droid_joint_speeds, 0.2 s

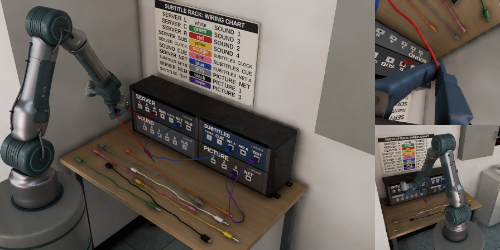R joints 5 19 130 -87 -20 74, 560 41 247, 52 30 -80, -29 94 16, 0. Torso joints 232. Base. Camera -738 -980 1170, 76 40 -52, 46 -89 -1

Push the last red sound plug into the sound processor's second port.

[0.25, -0.04, -0.22, -1.10, -0.18, 0.85, 1.00, 0.000, 0.000, 0.000, 0.00]
